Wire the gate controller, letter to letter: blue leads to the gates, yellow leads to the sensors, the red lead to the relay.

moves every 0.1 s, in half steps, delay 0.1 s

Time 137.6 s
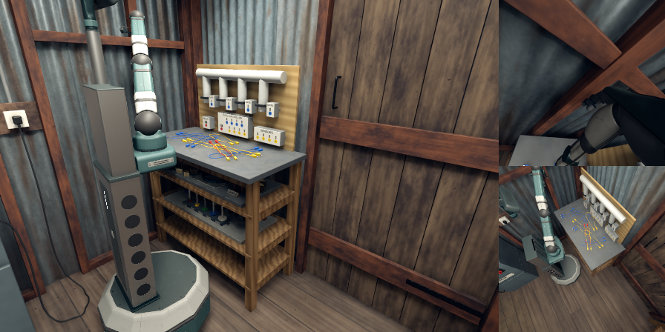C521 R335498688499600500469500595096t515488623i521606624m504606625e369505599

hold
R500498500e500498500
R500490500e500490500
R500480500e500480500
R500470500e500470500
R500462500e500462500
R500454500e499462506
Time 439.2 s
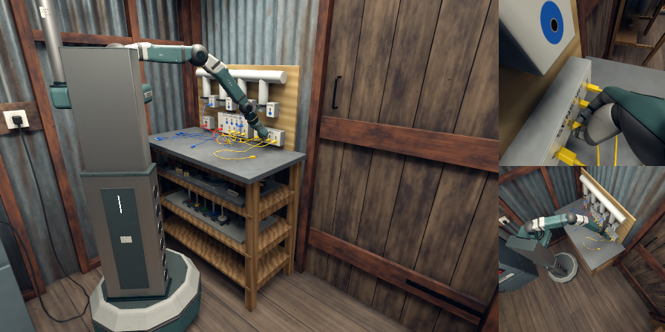C521 R521606638507571570566549444000t511536624i516557626m507545563e439494590

Rt509534483i507465480
R503498513
R507496516
R509496518
Rt510535482
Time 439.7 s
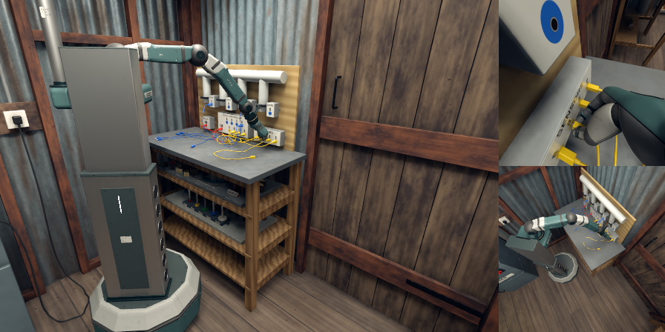C521 R521606639507571570566549444000t511536624i516557626m507545563e439494590

R507496518t509534483
R507496518501498496500
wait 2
R505496513t507527488i506472486
R503498507500500500500t502509497i502490497
R503498505t500499500i500501500
R500500502500500498500t500497500i500503500
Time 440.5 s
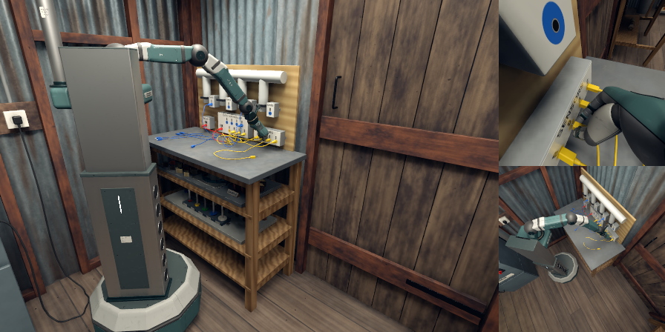C521 R521606639506571570566549444001t510535624i516558626m507545563e439494590

R495502497507506493500t500497500i499503500
R486506491514514491500
R475512483526524485500i499502500
R469514479532530482500i500503500
R473510482532526484500i500501500
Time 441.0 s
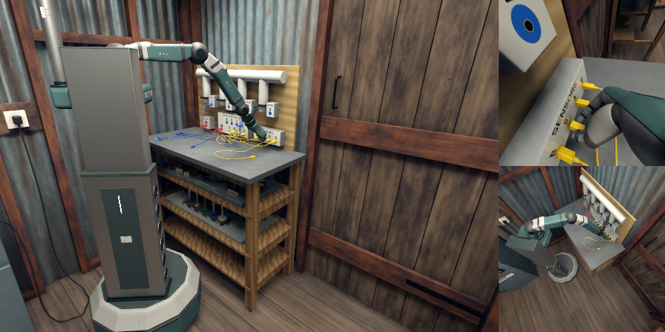C521 R518607636521560577564551442007t510531624i515562626m507545563e439491589

R478506487523518488500
R487504493514508493500t502500500m500500502
Rt503500500m500497504
Rt504500500m500499507
R500500500500500500500i500499500m500500504
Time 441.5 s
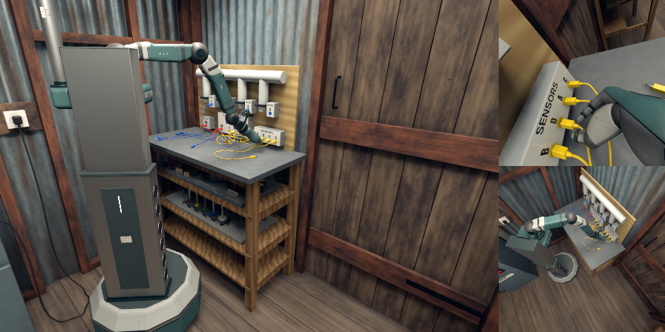C521 R515607634534547582561555443006t512532624i515562626m507543566e439492589

R500500500t502504501i501493500m500501507
hold
R498500502t501504500i501493499
Rt501506500i501493499
R498498502i500498500
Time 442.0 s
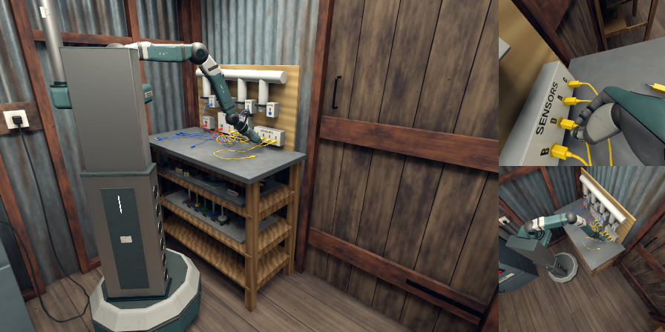C521 R515607634534547582561555443000t515535625i516556626m507544574e439492589

R500498502t500504499i500495499
Rt501510496i502488496m500500498
Rt501511496i502486496m500500497
Rt501512496i502486495m500500497
R502498500t501513496i502486495m500500497
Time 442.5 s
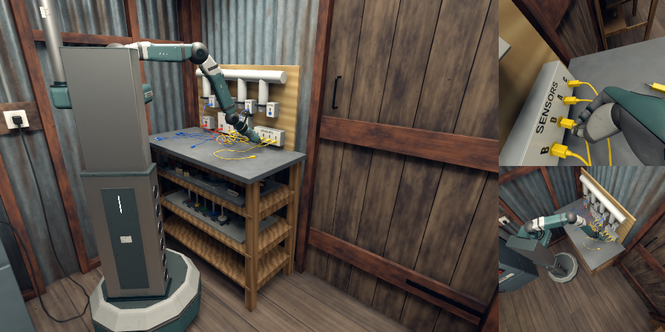C521 R515607634534547582561555443000t515537624i516554626m507544571e439492589

R504498501t501514495i503485494m500500497
R504498501t501515495i503484494m500500497
Rt502516495i503483494m500500497
R509498508t502517494i503482493m500500497
R512496513t502519493i503481492m500500497
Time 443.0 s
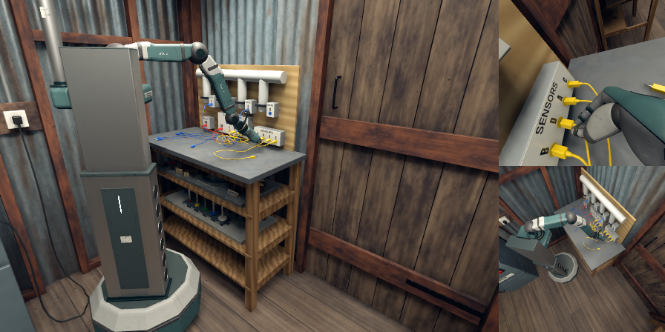C521 R515607634534547581561555443000t515537625i517553626m507544567e439492589

R515494517t502520493i503481492
R518494522500498500500t503521492i504480491m500501498
R521492525i503479491
R521494525
R517492526
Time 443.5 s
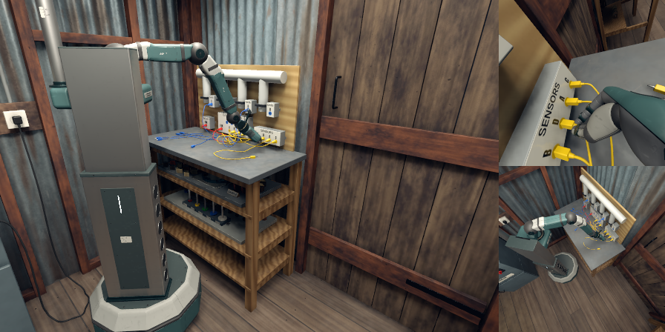C521 R516607635533548581560555443000t514538624i516554626m507545564e439492589

hold
hold
R513496517i503478491m500500499
R508496510500500498500t503510496i502487495m500500502
R505498507t501495500i499504499m500499507
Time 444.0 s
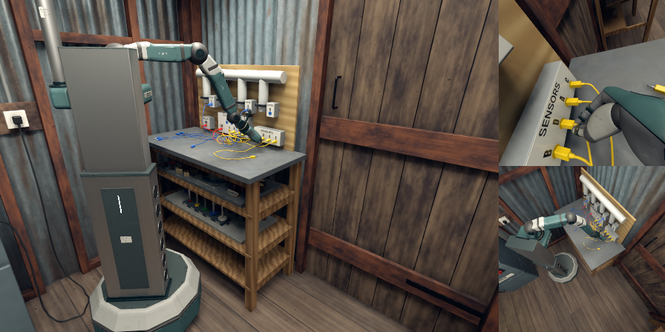C521 R516607635533548581560555443000t514539624i517554627m507545563e439492589

R504496503500500500500t501484500i498518500m500500508
R499492496t501483500i499518499m499500506
R493490486i499515498
R484484468496500497500t500495500i499507499m500500502
R479478451493498496500m500500502
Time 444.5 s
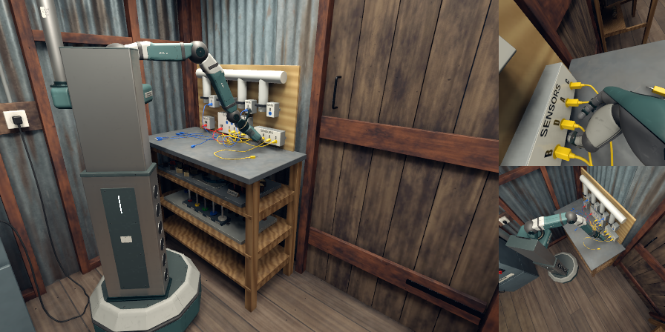C521 R515605633533549581560555442021t515522624i515572625m506544572e439488588

R476474438483490492500
R472476435474480487500
R474482439463468480500i500498500m500499501
R478488449455460479500i500497500
R485492464453456478500
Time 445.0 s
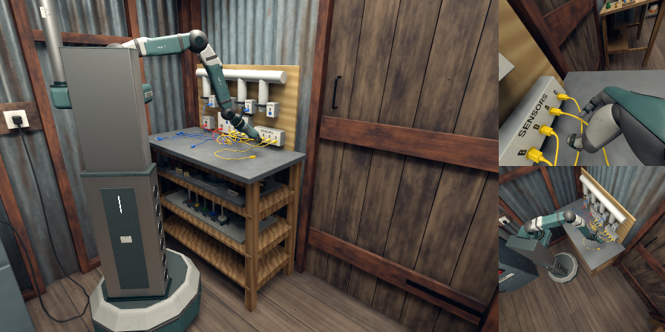C521 R509600616527563573576533444022t515521624i515574625m506543574e440478581

R492494480453454478500
R496496491453454480500
R498496498453454480500
R498496500453452480500
R498496500451452478500
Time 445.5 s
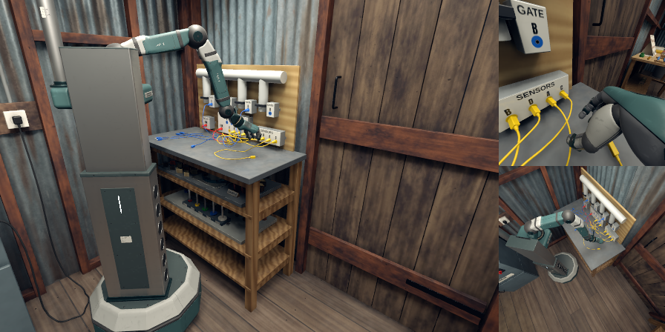C521 R507599611515586549597498474021t515521624i515573625m506543574e439475579

R498498500451452478500
R496500499453454478500
R496498499451454478500
R496498499451454478500
R494500499451454478500
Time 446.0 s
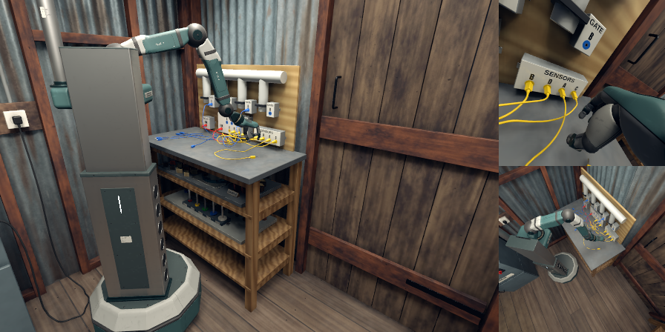C521 R506599609520597516595477523021t515521624i515573625m506543574e439473580

R494500499451454478500
R494500499449454477500
R492502498449454477500
R492504498450456475500
R491506494450456475500
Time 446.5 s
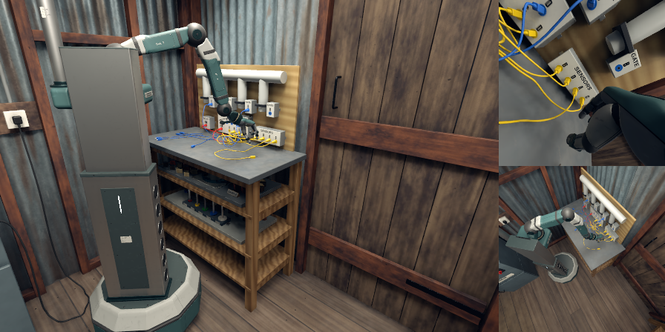C521 R505599608541590485570480569021t515521624i515573625m506543574e438473582

R487514483450458475500
R482524470449462477500
R477538454453468478500
R475544444459474481500
R479540451470484486500
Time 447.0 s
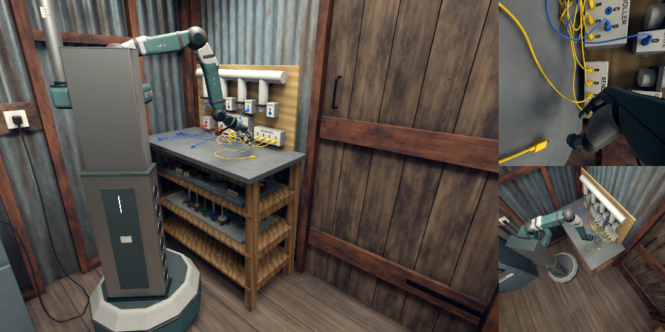C521 R502605600566568468540505592021t515521624i515573625m506543574e440480582

R485528464481490492500
R492514480491496496500
hold
hold
hold
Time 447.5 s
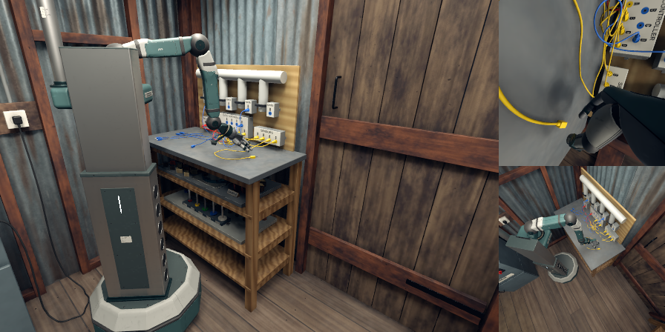C521 R500609593572560464535514593021t515521624i515573625m506543574e441484580

R507508495
R514518493500502500500
R518530489500504500500
R518536489
R511530494500502500500
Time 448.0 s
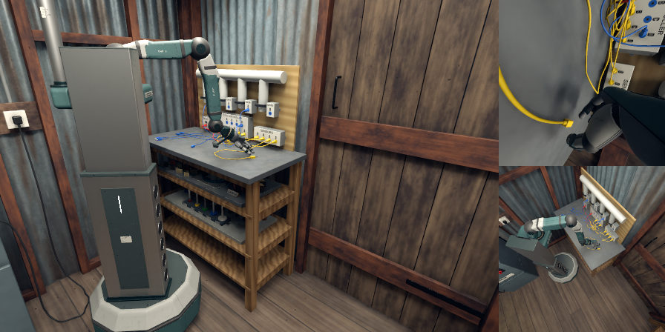C521 R503615591571560463536514592021t515521624i515573625m506543574e443490579

R505518497
R500510500
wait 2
R500500500
Rt500504500i501496500
Ri500496500
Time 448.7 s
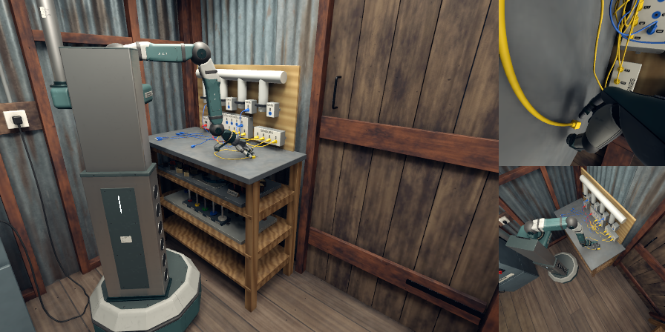C521 R504618591571560463537514592020t515522624i515572625m506543574e443492579

Rt500504500i500496500
Rt500504500i500496500
Rt500504500i500496500
Rt500504500i500496500
Rt500504500i500496500
Rt499504500i500496500
